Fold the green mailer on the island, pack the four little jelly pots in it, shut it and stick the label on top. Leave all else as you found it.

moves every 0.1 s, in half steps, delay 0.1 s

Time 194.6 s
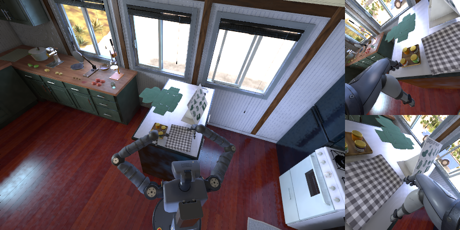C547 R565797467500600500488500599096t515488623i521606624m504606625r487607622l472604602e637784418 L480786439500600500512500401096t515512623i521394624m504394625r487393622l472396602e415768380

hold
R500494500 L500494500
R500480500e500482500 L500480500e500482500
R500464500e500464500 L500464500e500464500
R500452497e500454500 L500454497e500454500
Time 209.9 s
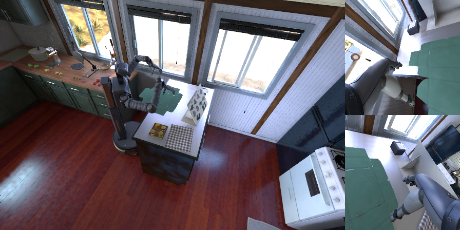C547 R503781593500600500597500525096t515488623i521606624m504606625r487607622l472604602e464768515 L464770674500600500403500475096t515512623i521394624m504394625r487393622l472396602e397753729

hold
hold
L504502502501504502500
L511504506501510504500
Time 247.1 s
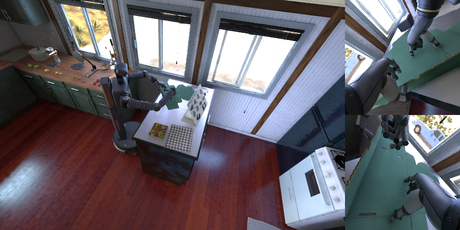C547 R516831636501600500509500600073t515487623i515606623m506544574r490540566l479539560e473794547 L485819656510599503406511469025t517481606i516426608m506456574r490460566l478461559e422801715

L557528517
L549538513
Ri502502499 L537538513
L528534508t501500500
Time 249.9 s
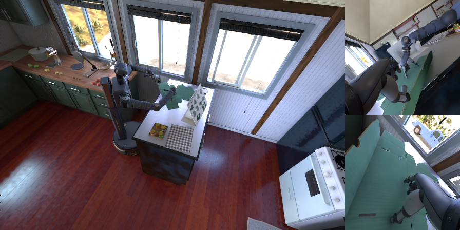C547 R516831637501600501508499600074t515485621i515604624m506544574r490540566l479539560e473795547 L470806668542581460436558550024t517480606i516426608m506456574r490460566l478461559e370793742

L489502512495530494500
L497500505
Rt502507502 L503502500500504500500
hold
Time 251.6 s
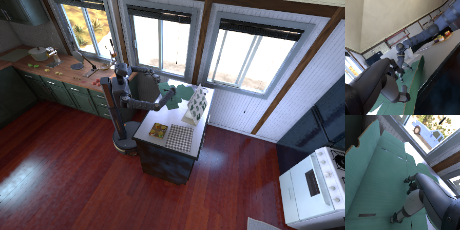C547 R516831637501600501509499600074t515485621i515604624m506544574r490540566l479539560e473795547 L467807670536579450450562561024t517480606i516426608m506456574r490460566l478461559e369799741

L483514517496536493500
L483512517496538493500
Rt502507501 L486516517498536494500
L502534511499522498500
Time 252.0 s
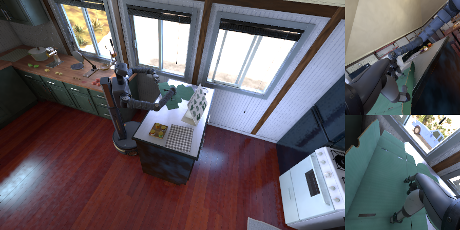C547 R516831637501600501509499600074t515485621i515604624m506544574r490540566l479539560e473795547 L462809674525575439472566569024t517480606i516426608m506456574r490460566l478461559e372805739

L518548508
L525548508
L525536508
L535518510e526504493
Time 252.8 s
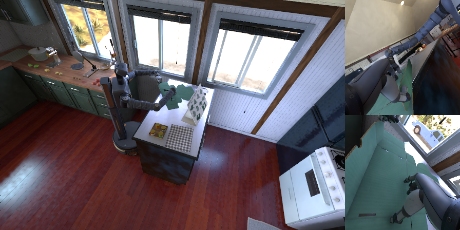C547 R516831637501600501509499600074t515485621i515604624m506544574r490540566l479539560e473795547 L472818678519574436479567571024t517480606i516426608m506456574r490460566l478461559e385811734

L553486470t499500500
L539488456
L525490447e525498489
L509496440e513500494
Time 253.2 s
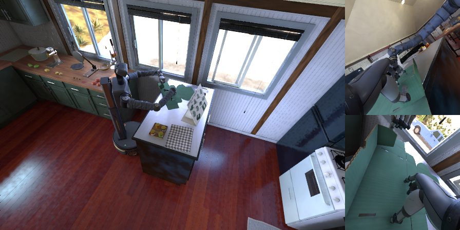C547 R516831637501600501509499600074t515485621i515604624m506544574r490540566l479539560e473795547 L482814672519574436479567571025t517481606i516426608m506456574r490460566l478461559e396812730

L497504439t499499500e502506496
Rt503507502 L487512442e492510499
L481518450
Rt503508502 L480522462
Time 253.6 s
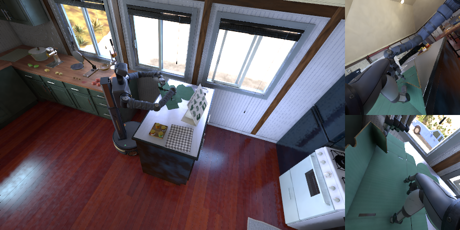C547 R516831637501600501509499600074t515485621i515604624m506544574r490540566l479539560e473795547 L481814658519575436479567572024t516480606i516426608m506456574r490460566l478461559e397813729

L482520473
L490516485
L499508498
L519490526t501500500
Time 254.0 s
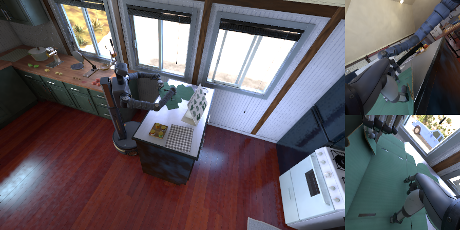C547 R516831637501600501508499600074t515485621i515604624m506544574r490540566l479539560e473795547 L476817652519575436479567572024t515480606i516426608m506456574r490460566l478461559e395815729

L533476551
L514486559
L484504558
L469512559e453494522
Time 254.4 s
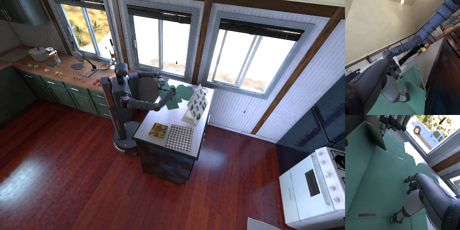C547 R516831637501600501508499600074t516485621i516604624m506544574r490540566l479539560e473795547 L479814660519574436479567572024t516480606i516426608m506456574r490460566l478461559e395813730

L465516551e450492522
L456530517e448496519
L452542478
L470536450
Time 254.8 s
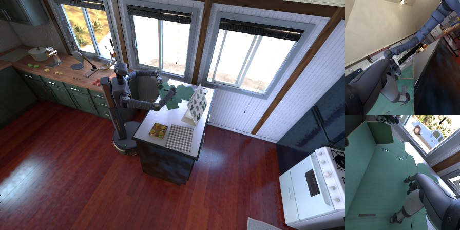C547 R516831637501600501508499600074t515485621i515604624m506544574r490540566l479539560e473795547 L470818669520574436479567571024t516480606i516426608m506456574r490460566l478461559e384812734

Rt503507502 L497520442
L526498459m500500501
L542482485
L544480502
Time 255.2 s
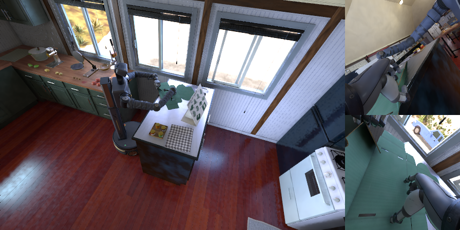C547 R516831637501600501508499600074t515485621i515604624m506544574r490540566l479539560e473795547 L467821659519574436479567571024t516480606i516426608m506456574r490460566l478461559e384815733

L533486511
L500500521
L473510536e458490518
L480506565508498503500e461474523
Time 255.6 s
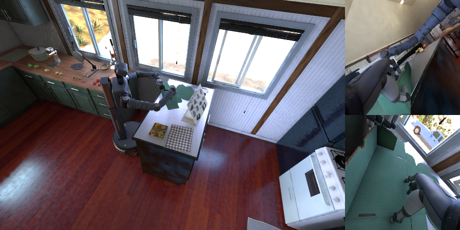C547 R516831637501600501508499600074t516485621i515604624m506544574r490540566l479539560e473795547 L472818661519574436479567571024t517480606i516426608m506456575r490460566l478461559e388814732

L505496588517496507500e484462519
L520492596521494509500
L521492598522494507500
L520492599522494507500
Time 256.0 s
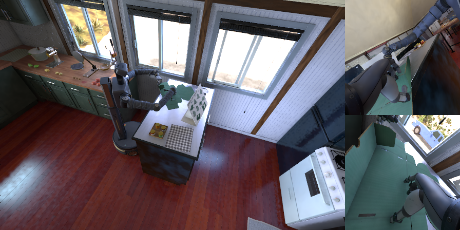C547 R516831637501600501508499600074t515485622i515604624m506544574r490540566l479539560e473795547 L470818678518581444475559577024t517480606i516426608m506456575r490460566l478461559e383808736

L519490592521494509500
L514496556
hold
L504504502501500502500
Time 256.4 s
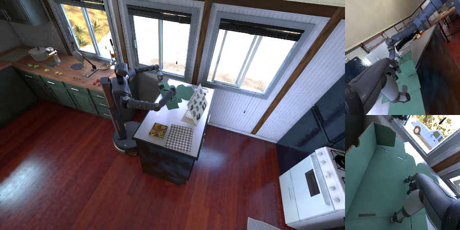C547 R516831637501600501508499600074t515485622i515604624m506544574r490540566l479539560e473795547 L473816696516588456469547583024t517480606i516426608m506456575r490460566l478461559e385803737

hold
hold
hold
L524524527507498502500
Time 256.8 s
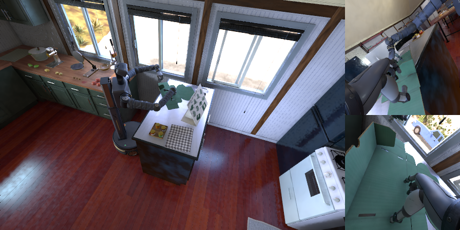C547 R516831637501600501508499600073t515485622i515604624m506544574r490540566l479539560e473795547 L473816696516589457469546583024t517480606i516426608m506456575r490460566l478461559e385803737

L540544553511496504500
Rt504506501 L544548560512496505500
L541546557512496505500
L535538547511498504500
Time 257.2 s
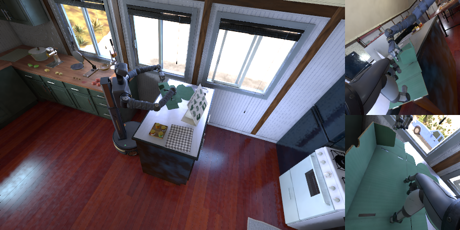C547 R516831637501600501508499600073t515485621i515604624m506544574r490540566l479539560e473795547 L479824707515592464466539586024t517480606i516426608m506456575r490460566l478461559e391803735

Rt503507502 L527534535508498503500e526492491
L516534518
L508536503
L506530498
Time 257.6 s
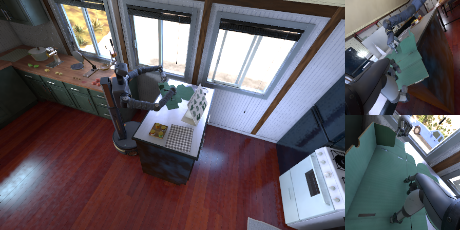C547 R516831637501600501508499600074t515485621i515603624m506544574r490540566l479539560e473795547 L483831713513594468464534587024t517480606i516426608m506456575r490460566l478461559e397803733

Ri502488503 L507522496
L508512491
Rt503507501 L510504484
L510502484504500502500
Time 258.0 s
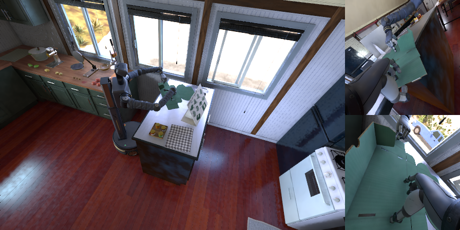C547 R516831637501600501508499600073t515485622i515603624m506544574r490540566l479539560e473795547 L484834711514594468464534587024t517480606i516426608m506456575r490460566l478461559e397805732

L508500485508500503500
Rt503507502 L508496485510500505500
L508492488511500506500
L509488489512502505500t500497499
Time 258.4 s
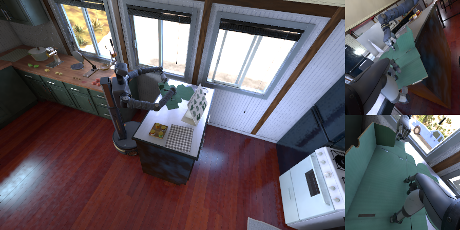C547 R516831637501600501508498600073t515485621i515603624m506544574r490540566l479539560e473795547 L484834710511596474463528588027t516483607i516426608m506456575r490460566l478461559e397804732

L509484489512502505500
L508474485t500496499
L510464481t500496499
L512460474
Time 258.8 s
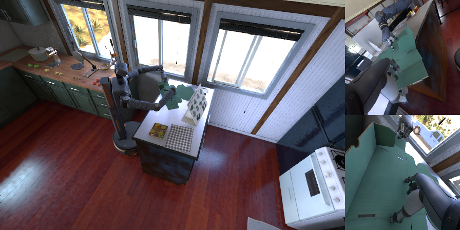C547 R516831637501600502509498600073t515485621i515603624m506544574r490540566l479539560e473795547 L484829710509598481463521590026t516483607i516426608m506456575r490460566l478461559e399800732

L515460466t501495498
Rt503507501 L517466456
L519472449501500502500t502495499e516486494
L521486445507500505500t502497499e519484491
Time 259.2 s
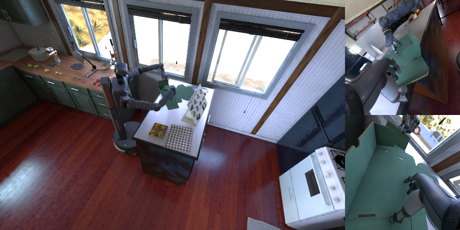C547 R516831637501600501509499600073t515486621i515603624m506544574r490540566l479539560e473795547 L486819703509598481463521590023t516479605i516426608m506456575r490460566l478461559e401798732

Rt503506501 L520492453510500505500
L517484486494500500500t501499500
Rt503505501 L519472518477500491500
L538478528478498493500t499500501
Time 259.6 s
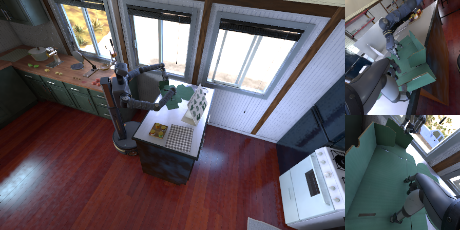C547 R516831637501600501509499600073t516486621i515604624m506544574r490540566l479539560e473794547 L489815697509598481463521590022t518478605i516426608m506456575r490460566l478461559e405795730

L562490523489494496500t499500501
L592506508503492503500t498501501
L604526498514492507500
L592554490519490510500
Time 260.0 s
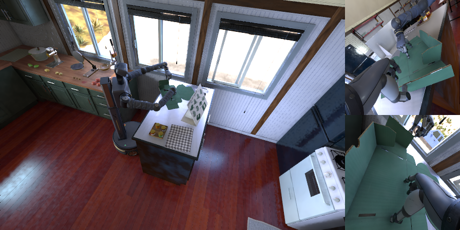C547 R516831637501600501509499600073t515486621i515603624m506544574r490540566l479539560e473795547 L503813701511596476459527587023t518479606i516426608m506456575r490460566l478461559e415793723

L567576489521488509500t498500501
L542578493519490507500t499501500
L520566496512494505500t500501500
Rt503506501 L509538498507496502500
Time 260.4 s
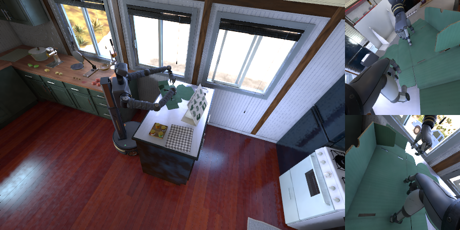C547 R516831637501600501508499600073t516486621i516603624m506544574r490540566l479539560e473794547 L515827699506599489452513587024t516480607i516426608m506456575r490460566l478461559e428791710

L506516500
hold
Rt503506502
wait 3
L504516499
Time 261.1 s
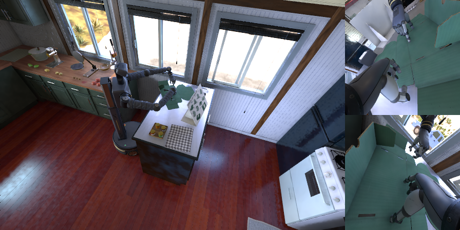C547 R516831637501600501508499600073t516486621i515603624m506544574r490540566l479539560e473795547 L515830699506599491451511586024t516480607i516426608m506456575r490460566l478461559e428793710

L506530498
L506528498
Rt503506501 L506518498
L506512495
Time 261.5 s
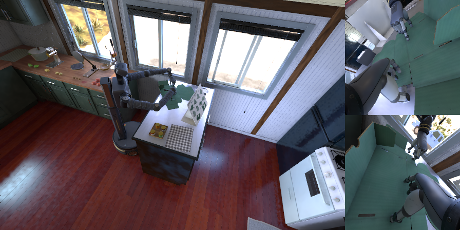C547 R516831637501600501508499600073t516486622i515603624m506544574r490540566l479539560e473795547 L515834698506599491451511586024t516480607i516426608m506456575r490460566l478461559e428794709

L506508489e501496502
L508508485e503494500
L510506484e503502497
L509504487490502495500e498512501
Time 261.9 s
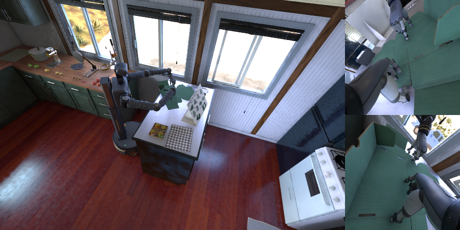C547 R516831637501600501509499600073t515486621i515603624m506544574r490540566l479539560e473794547 L516835697506599492451510586026t515482607i516426608m506456575r490460566l478461559e428794710

L508502488482502492500t502497499
L508498491474500488500
L508494491471500485500
L506488492473500487500t503495498
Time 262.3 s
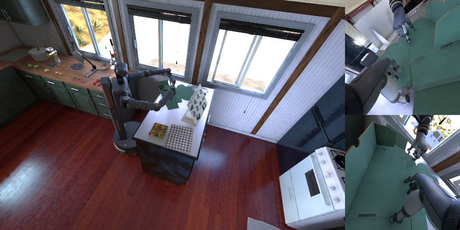C547 R516831637501600501508499600073t515486621i515603624m506544574r490540566l479539560e473795547 L516833697512598481452522585027t515484607i516426608m506456575r490460566l478461559e426796711

L508480491477502488500t503494498
L508474485486502493500
L510470478496500498500t504493497
L513470473505500503500
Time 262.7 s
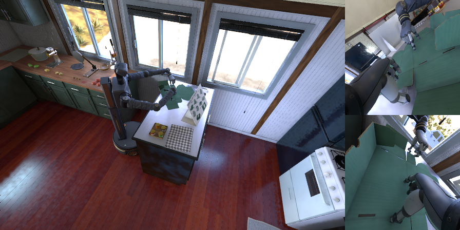C547 R516831637501600501508499600073t516486621i515603624m506544574r490540566l479539560e473795547 L516829697519592467455538581027t516483607i516426608m506456575r490460566l478461559e425799713

L515474466512500508500t504494498
L517478456518500511500t503496499
L518484453520500514500
L519492449523500514500
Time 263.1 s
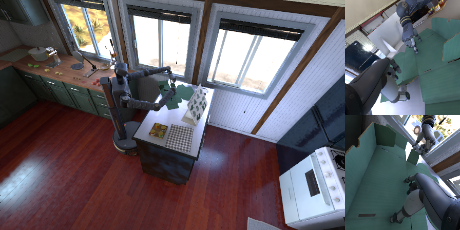C547 R516831637501600501508499600073t515486621i515603624m506544574r490540566l479539560e473795547 L517821692515596475453529583021t517478604i516426608m506456575r490460566l478461559e427793712

L521500448523500514500t504500501
L521508448516500510500t503502502
L519518449508500506500
R500538497 L518528450t502504503e513504481
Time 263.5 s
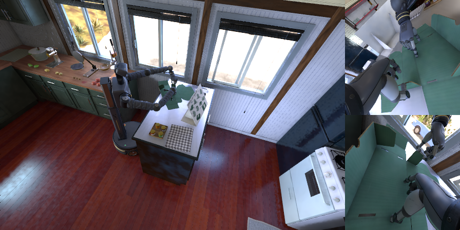C547 R516831637501600501509499600073t515486621i515603624m506544574r490540566l479539560e473795547 L520817682507599490452512587019t518475604i516426608m506456575r490460566l478461559e432787705

L521532448t500504503e510508481
L521534450t499503502
L517542459t498502501
L515544471t498501500
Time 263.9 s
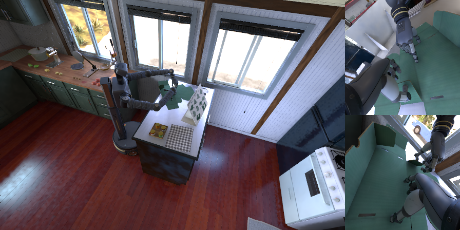C547 R516831637501600501509499600073t516486621i515603624m506544574r490540566l479539560e473794547 L523823671506599491451511587024t519480607i516426608m506456575r490460566l478461559e435789700

L513542481
R500538497 L509534487
R500530497t501515504i501485503 L508524493
R500494497t500519502i500482498 L506516498t500500499
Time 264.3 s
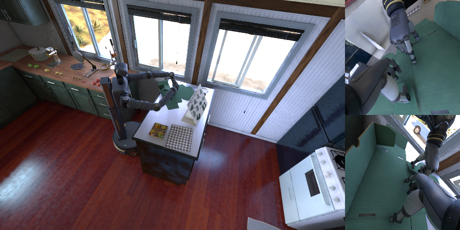C547 R516831637501600501508499600073t516486621i515603624m506544574r490540566l479539560e473794547 L525831666506599491451511587025t517481607i516426608m506456575r490460566l478461559e436793697

R502458490t500522496i500483497 L504504502
R504452459501496502500t499515492i500488490 L499480514
R504470422506488500500t500512484i501490484 L492448528t500500501
R504492401506486500500t501511487i501490487e489506423 L485420532t501500500
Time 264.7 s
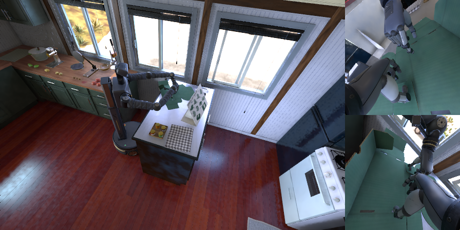C547 R516825633500600500507500600041t516508619i515585620m506544574r490540566l479539560e473792545 L525831667505599491451510587025t517481606i516426608m506456575r490460566l478461559e436793698

R503500400506484500500t500506497i500496499 L477416525500498500500t499504502i500495501e486460533
R504506404506484500500t500514496i501490498m500500497r500500497l500500498 L459440504503494503500t497509510i499487513
R505506408506486500500t500502498i500499498m500499500r500500499l500500499 L440468480507490505500t498514516i499480517
R507508407504486502500t500498497i500502496m500500501r500500501l500500501 L428492459508486506500t497524514i499477512
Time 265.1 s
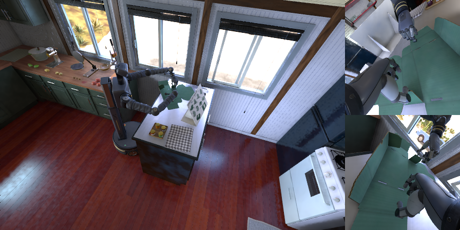C547 R517824612500600505496495600024t516520610i516574611m506544574r490540566l479539559e470794528 L520815671505600492449510586032t517485610i516420613m506456575r490460566l478461559e432786705

R509510403504484502500t500495499i499504499l500500501 L424502449508486506500t499522507i500483503
R514516412504486502500i500501500r500500501 L429510448507488505500t501513501
R517520427504488502500 L438510456504488505500t501505498e472498529
R512514455503492500500 L462506475503492503500
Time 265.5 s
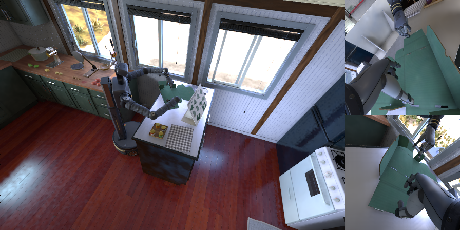C547 R519826592498600509485491598025t516519606i516575607m506544574r490540566l479539560e466797518 L504814662502600499441502581069t515510624i515395624m506456575r490460566l478461559e423788717

R504506486 L487502491t499501500
hold
hold
L500500500
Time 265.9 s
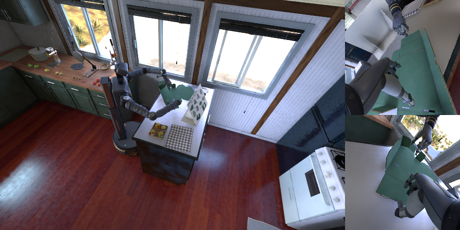C547 R521828586498599510481489598025t516519606i516575607m506544574r490540566l479539559e465797517 L499815658501600500438500578071t515512623i515396624m506456575r490460566l478461559e421787719

hold
hold
R500500500 L497498500
L494496500
hold
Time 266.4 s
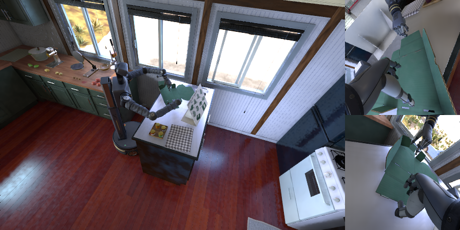C547 R521828586498599510481490598025t516519606i516575607m506544574r490540566l479539559e465797517 L499815658501600500438500578071t515512623i515396624m506456575r490460566l478461559e421787719

hold
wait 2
Li501499500m500500504
Li503499500m499499520r500502512l501502505
Li505499500m498478541r498491538l501499526
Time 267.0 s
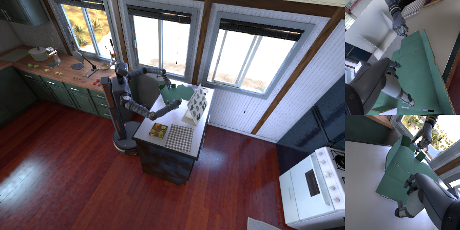C547 R521828586498599510481490598025t516519606i516575607m506544574r490540566l479539559e465797517 L498815658501600500438500578071t515512623i516395624m506457577r490460567l478461559e420787719

Li505499500m498445544r497461553l497476546
Lm499447528r496435540l492441539
Lm500462509r499451518l492438516
L500500500m500483500r501474500l497463497
